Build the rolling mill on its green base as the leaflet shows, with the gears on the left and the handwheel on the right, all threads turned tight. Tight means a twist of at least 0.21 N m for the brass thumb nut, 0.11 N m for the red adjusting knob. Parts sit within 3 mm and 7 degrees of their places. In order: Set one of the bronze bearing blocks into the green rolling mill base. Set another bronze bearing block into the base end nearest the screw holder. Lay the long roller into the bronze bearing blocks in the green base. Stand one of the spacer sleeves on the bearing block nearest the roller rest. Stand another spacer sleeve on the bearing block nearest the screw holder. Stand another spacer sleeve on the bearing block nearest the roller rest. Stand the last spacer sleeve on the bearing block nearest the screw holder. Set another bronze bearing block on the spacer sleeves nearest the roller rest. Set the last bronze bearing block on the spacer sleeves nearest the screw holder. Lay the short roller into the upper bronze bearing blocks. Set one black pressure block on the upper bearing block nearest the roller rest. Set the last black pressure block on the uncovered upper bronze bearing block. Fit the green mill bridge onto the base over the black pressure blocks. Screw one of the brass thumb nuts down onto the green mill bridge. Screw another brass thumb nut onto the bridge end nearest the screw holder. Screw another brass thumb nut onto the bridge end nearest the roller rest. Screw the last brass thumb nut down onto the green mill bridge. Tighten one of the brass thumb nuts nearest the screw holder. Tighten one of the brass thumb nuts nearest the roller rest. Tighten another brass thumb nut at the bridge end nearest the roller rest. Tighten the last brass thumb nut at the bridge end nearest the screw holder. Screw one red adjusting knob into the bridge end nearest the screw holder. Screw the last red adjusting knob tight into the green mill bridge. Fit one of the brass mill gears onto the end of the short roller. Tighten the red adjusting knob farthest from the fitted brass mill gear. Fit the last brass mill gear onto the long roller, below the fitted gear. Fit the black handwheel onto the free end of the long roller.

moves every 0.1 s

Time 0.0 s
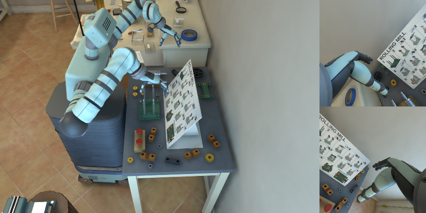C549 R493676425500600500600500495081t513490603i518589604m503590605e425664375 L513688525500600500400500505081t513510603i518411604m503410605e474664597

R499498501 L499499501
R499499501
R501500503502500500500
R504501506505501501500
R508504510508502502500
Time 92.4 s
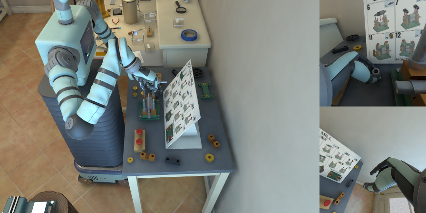C549 R489665418500600501597501477017t513519604i513560606m505537562e432662372 L496775516529581448413500451011t513477605i513444605m505463562e421726587

Lt500495500i500504500
Lt500497499i500502499
Lt501492498i501507498m500500498
Lt501488496i502512496m501500497
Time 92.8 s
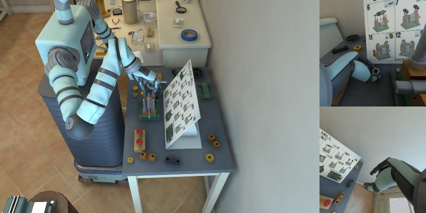C549 R489665418500600501597501477017t513519604i513560606m505537562e432662372 L496775516529581448413500451007t513474605i513445605m505463562e421726587

Lt501487496i502513496
Lt501487496i501513496m500500497
hold
Lm500500497
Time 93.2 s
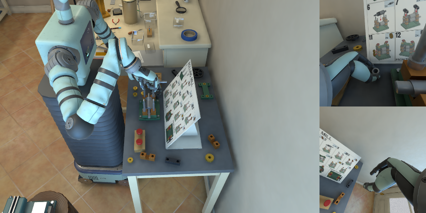C549 R489665418500600501597501477017t513519604i513560606m505537562e432662372 L496775516529581448413500451006t513473604i513446605m505463558e421726587

hold
L499492501
L499480501m500500498
L496467500498501499500e500496510
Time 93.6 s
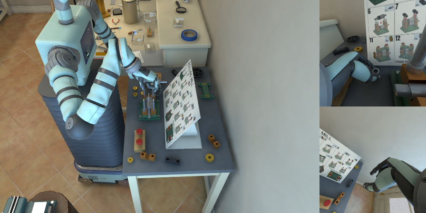C549 R489665418500600501597501477017t513519604i513560606m505537562e432662372 L496771516529581448413500451006t513473604i513446605m506463556e421726588

L489456499496503496500e497493516
L484448498496506497500m500499498e498492518
L483443496498510501500e506490516
L482443490501512503500e515492507
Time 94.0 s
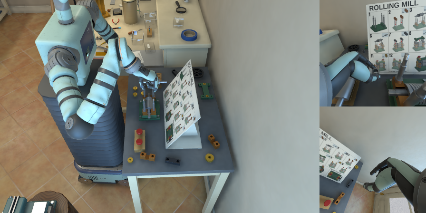C549 R489665418500600501597501477017t513519604i513560606m505537562e432663372 L491752515527578443410500457006t513473604i513446605m506463554e421722595

L479448482504513504500e519497494
L478457476504512502500e518503483
L478469473502510500500e512506478
L480483475500507499500e506507481
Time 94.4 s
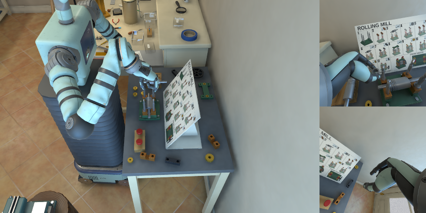C549 R489665418500600501597501477017t513519604i513560606m505537562e432662372 L480731505513581443403498475006t513473604i513446605m506462553e428723589

L485496481500505498500
L490504489500503499500
L495504496
L498503500499501500500
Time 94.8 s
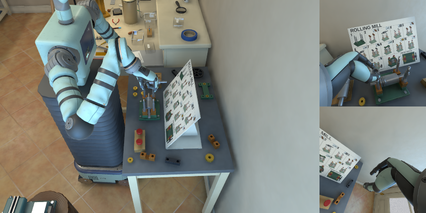C549 R489665418500600501597501477017t513519604i513560606m505537562e432662372 L476731499512581442402500480006t513473604i513446605m506462553e428725586

hold
L500500501
L499500501
hold
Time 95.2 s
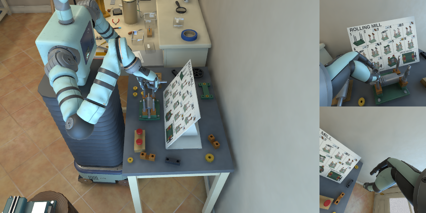C549 R489665418500600501597501477017t513519604i513560606m505537562e432662372 L476732499511581442402500481006t513473604i513446605m506462553e428724587

hold
hold
L500499501502500500500
L500501501504500500500
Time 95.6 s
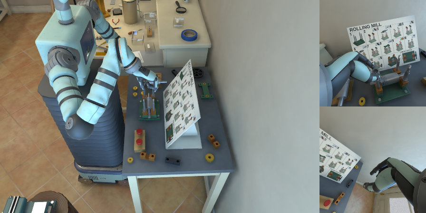C549 R489665418500600501597501477017t513519604i513560606m505537562e432662372 L476732499511581443402500481006t513473604i513446605m506462553e428725586

L499504501
L499508501
L499511501
L499512501
